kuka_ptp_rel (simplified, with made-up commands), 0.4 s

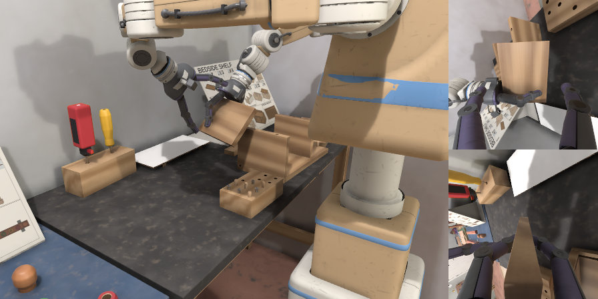R joints 84 31 -103 93 -32 0 -100, 468 -55 135, 23 63 -74, -26 -70 -67, 9, tips 0 -12 145, 0 13 146. L joints 87 9 -93 53 -60 44 34, 440 -7 208, -27 -72 -65, 22 60 -76, 126, tips 0 75 146, 0 -74 147. Torso joints 528. Base. Camera -103 732 430, 52 -78 -36, -83 -56 0

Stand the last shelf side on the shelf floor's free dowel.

R: GRIP(0.0)
L: PTP_REL {A1 0.26, A2 0.24, A3 -0.05, A4 0.04, A5 -0.23, A6 0.28, A7 -0.13}
